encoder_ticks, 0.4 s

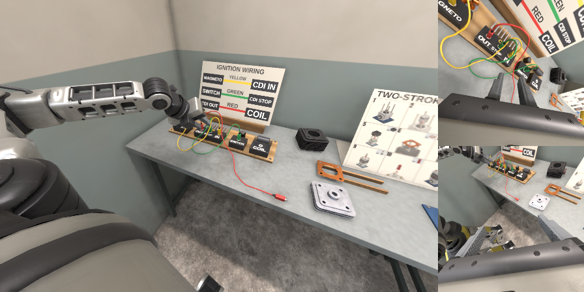R joints 9 65 44 138 -55 94 -3, 265 -235 311, 34 69 -64, 88 -48 -5, 110. L joints 83 90 -85 124 65 -52 79, 459 363 159, 68 -7 -73, 42 -78 46, 30. Torso joints 383. Base. Head 35 40. Camera 110 48 446, 63 44 -64, 57 -82 0
2152,2789,2551,3614,1426,3117,2018,110,2996,3077,1086,3460,2791,1457,2950,30,383,0,0,2048,2443,2504

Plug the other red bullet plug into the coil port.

2152,2789,2551,3614,1425,3117,2018,110,2968,3014,1104,3458,2997,1536,3202,30,383,0,0,2048,2443,2504
